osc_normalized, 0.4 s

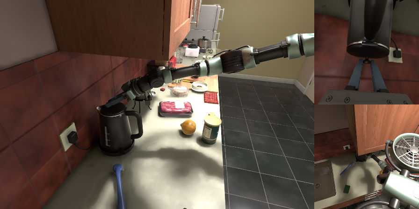R 618 -499 1152, 68 -50 -54, 59 81 0, 23. Camera 793 209 1565, -44 -74 -51, -86 50 2

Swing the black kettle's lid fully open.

[-0.094, 0.070, 0.166, -0.118, -0.175, -0.002, 0.49]
